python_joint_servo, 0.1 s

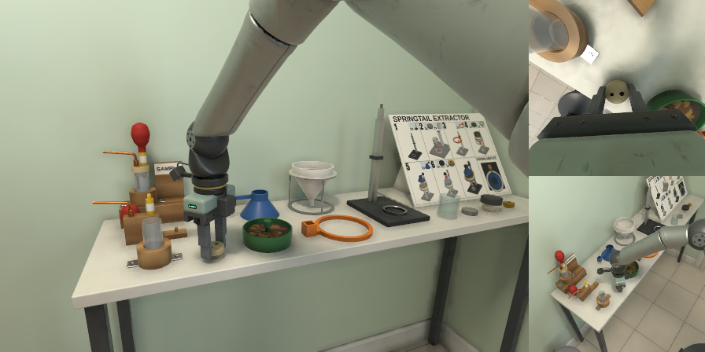R joints 9 53 22 84 -25 48 -23, 638 56 21, 0 -1 -100, 71 -71 1, 40. Torso joints 469. Base. Camera 80 143 316, 91 -32 -25, -33 -94 1
arm.servo_j([0.152, 0.925, 0.387, 1.464, -0.429, 0.839, -0.400])
arm.gripper.move(0.040)
torso.move(0.469)
base.move(0.000, 0.000, 0.000)

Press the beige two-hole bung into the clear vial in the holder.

arm.servo_j([0.155, 0.913, 0.392, 1.465, -0.424, 0.850, -0.403])
arm.gripper.move(0.030)
